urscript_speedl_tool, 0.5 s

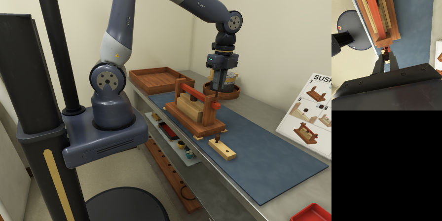R 211 236 681, 0 100 0, 90 0 44, 16. Base. Camera 471, 1 46 89, 100 -2 0

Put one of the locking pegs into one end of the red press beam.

speedl(in_tool([-0.001, -0.001, 0.023, 0.00, 0.00, 0.00]), a=5)
rq_move(255)
set_base([0.000, 0.000, 0.000])
